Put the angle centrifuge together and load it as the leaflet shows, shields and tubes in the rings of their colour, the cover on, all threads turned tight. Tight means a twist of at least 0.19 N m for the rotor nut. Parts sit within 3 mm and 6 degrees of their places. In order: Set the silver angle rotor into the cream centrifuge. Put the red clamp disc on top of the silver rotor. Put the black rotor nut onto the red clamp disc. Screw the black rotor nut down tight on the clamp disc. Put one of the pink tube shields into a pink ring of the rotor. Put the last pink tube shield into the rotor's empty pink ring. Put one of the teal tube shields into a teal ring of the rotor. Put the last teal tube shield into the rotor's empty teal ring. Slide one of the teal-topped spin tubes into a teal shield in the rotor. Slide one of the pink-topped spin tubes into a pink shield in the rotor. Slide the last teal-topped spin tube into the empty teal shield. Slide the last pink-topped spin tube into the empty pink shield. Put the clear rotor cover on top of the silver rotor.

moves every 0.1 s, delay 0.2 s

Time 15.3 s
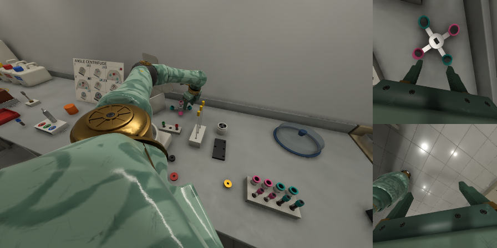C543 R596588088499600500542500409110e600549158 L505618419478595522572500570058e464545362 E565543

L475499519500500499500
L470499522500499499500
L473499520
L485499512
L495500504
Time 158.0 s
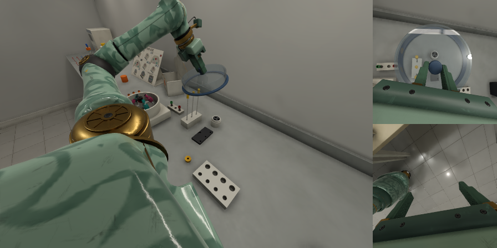C543 R596588088499600500542500409110e600549158 L513552391549585518558484420029e428538348 E565543

L444515517489477502500e479497481
L444516516491476503500e481499482
L443516515494476505500e482497481
L442517514497475507500e483495481
L442518513499474509500e485495482
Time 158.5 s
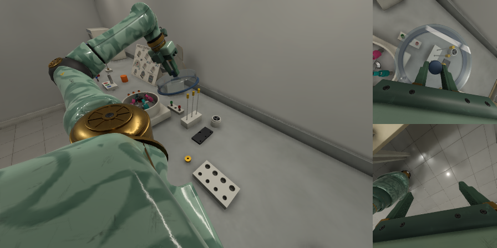C543 R596588088499600500542500409110e600549158 L479561401535592520589475462029e416536338 E565543

L442518512500474510500e487494483
L443519511500474510500e490494486
L444519510500475509500e492495488
L448517508501477509500e495495492
L458513506501481507500e497496495
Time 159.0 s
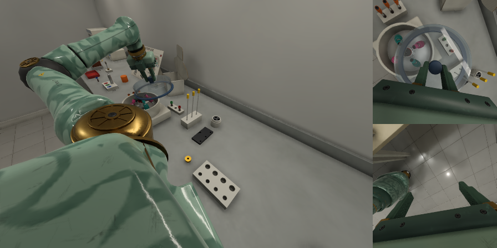C543 R596588088499600500542500409110e600549158 L451572407508595529599490505029e410534330 E565543

L471509504500486505500e499497498
L485504502500493503500
hold
hold
hold
